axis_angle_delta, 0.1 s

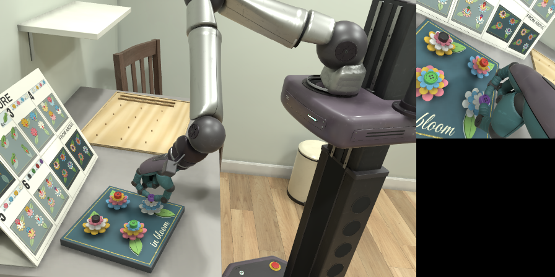R 512 38 873, 0 0 -100, 73 -68 0, 5, tips 18 32 106, 18 60 108, 7 45 63, -10 42 56, -22 42 51. Base. Camera 660 720 1429, -33 -82 -48, -94 31 11

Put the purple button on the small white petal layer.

position: 0.0 0.0 -0.6; rotation: -0.13 0.03 -0.99 0.7; gripper: 0.0; thumb: 0.0 0.4 -0.2; index: 0.1 -0.5 -0.2; middle: 0.0 0.0 0.0; ring: 0.0 -0.1 0.1; little: 0.0 0.0 0.0
base: 0.0 0.0 0.0
